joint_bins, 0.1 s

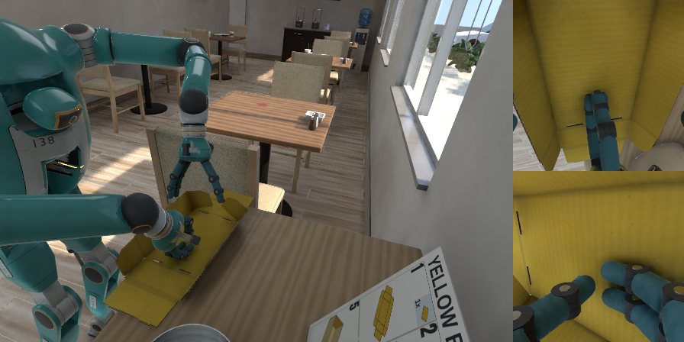R joints 70 42 -76 79 -75 44 -51, 508 -25 23, 4 61 -79, -3 -79 -61, 4, tips 0 -11 146, 12 10 147, -12 10 147. L joints 87 51 -83 100 -94 53 60, 495 51 112, 17 -35 -92, 97 -10 22, 126, tips 0 75 146, 12 -74 147, -12 -74 147. Torso joints 480. Base. Camera 818 -531 553, -24 84 -48, 95 30 6

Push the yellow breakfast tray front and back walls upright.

128 128 128 128 128 128 128 36 128 128 128 128 128 128 128 128 128 128 127 128 127 128 128 128 255 128 128 128 128 128 128 128 128 128 128 128 128 128
